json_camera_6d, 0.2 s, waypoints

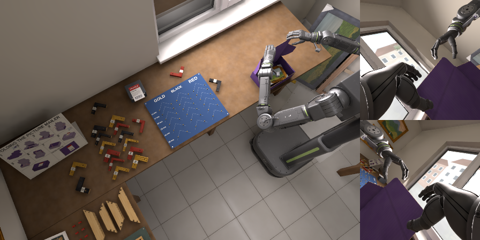R 708 -504 1626, -67 10 73, -72 -30 -62, 60, tips 13 3 104, 17 76 105, 3 76 105, -11 76 103, -23 78 91. L 565 -418 1599, 17 -40 90, -23 87 43, 60, tips 13 -4 105, 17 -76 106, 3 -76 105, -10 -76 102, -23 -75 92. Base. Camera 2444, -1 -32 -95
{"right": {"position": [0.708, -0.504, 1.626], "rotation": [-0.156, 0.948, -0.276, -0.721, -0.301, -0.624], "gripper": 0.060, "thumb": [0.013, 0.003, 0.104], "index": [0.017, 0.076, 0.105], "middle": [0.003, 0.076, 0.105], "ring": [-0.011, 0.076, 0.103], "little": [-0.023, 0.078, 0.091]}, "left": {"position": [0.565, -0.418, 1.599], "rotation": [0.958, 0.281, -0.054, -0.231, 0.871, 0.435], "gripper": 0.060, "thumb": [0.013, -0.004, 0.105], "index": [0.017, -0.076, 0.106], "middle": [0.003, -0.076, 0.105], "ring": [-0.010, -0.076, 0.102], "little": [-0.023, -0.075, 0.092]}, "base": [0.000, 0.000, 0.000]}

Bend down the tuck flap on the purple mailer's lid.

{"right": {"position": [0.699, -0.509, 1.649], "rotation": [-0.161, 0.947, -0.277, -0.718, -0.305, -0.626], "gripper": 0.060, "thumb": [0.013, 0.003, 0.104], "index": [0.017, 0.076, 0.105], "middle": [0.004, 0.076, 0.105], "ring": [-0.011, 0.076, 0.103], "little": [-0.024, 0.077, 0.091]}, "left": {"position": [0.557, -0.424, 1.622], "rotation": [0.962, 0.269, -0.055, -0.219, 0.872, 0.437], "gripper": 0.060, "thumb": [0.013, -0.003, 0.105], "index": [0.017, -0.076, 0.105], "middle": [0.003, -0.075, 0.105], "ring": [-0.010, -0.076, 0.102], "little": [-0.024, -0.077, 0.091]}, "base": [0.000, 0.000, 0.000]}
